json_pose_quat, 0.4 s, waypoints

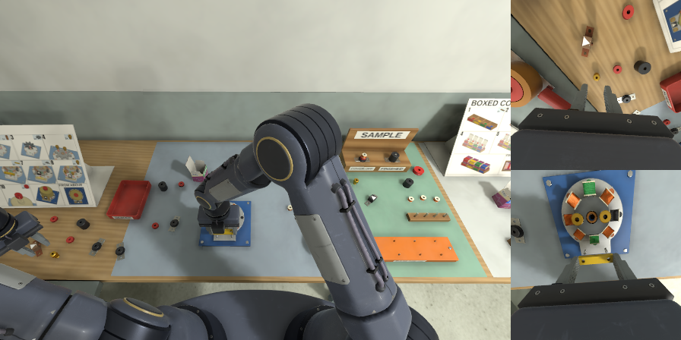R 366 103 876, 0 0 -100, 0 -100 0, 63. L 307 635 891, 0 0 -100, 77 -64 0, 30. Base. Head 0 52. Camera 48 3 1591, 61 0 -79, 0 -100 0
{"right": {"position": [0.366, 0.103, 0.876], "rotation": [0.001, 1.000, -0.002, -0.001], "gripper": 0.063}, "left": {"position": [0.307, 0.635, 0.891], "rotation": [0.001, -0.907, -0.422, -0.001], "gripper": 0.030}, "base": [0.000, 0.000, 0.000], "head": [0.001, 0.908]}

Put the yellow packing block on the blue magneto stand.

{"right": {"position": [0.366, 0.102, 0.870], "rotation": [0.001, 1.000, -0.009, -0.001], "gripper": 0.054}, "left": {"rotation": [0.002, -0.907, -0.421, -0.001]}}
